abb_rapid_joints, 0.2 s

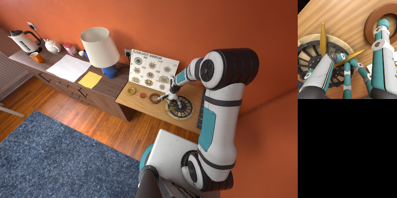R joints -28 36 115 2 29 25, 477 228 47, 0 1 -100, 100 4 0, 15, tips 0 -15 147, 103 -34 137, 9 12 147, -9 12 147, -102 -33 138. Torso joints 710. Base. Camera 3 215 830, 46 20 -87, 40 -91 0
MoveAbsJ [-28.2,35.7,114.7,1.5,29.2,24.5], vmax, fine, tool0;
g_MoveTo 14.7;
Set_thumb [0.0,-15.1,146.8];
Set_index [103.4,-33.7,137.4];
Set_middle [9.2,12.5,146.9];
Set_ring [-9.2,12.5,147.4];
Set_little [-101.6,-33.5,137.7];
Set_torso [710.4];
Set_base [0.0,0.0,0.0];

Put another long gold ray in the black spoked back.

MoveAbsJ [-28.0,36.3,114.4,2.1,29.0,23.3], vmax, fine, tool0;
g_MoveTo 0.2;
Set_thumb [0.0,-10.7,145.2];
Set_index [107.2,-34.9,134.2];
Set_middle [8.2,8.5,144.9];
Set_ring [-9.2,8.5,145.4];
Set_little [-102.2,-33.7,137.5];
Set_base [-0.1,0.1,0.0];
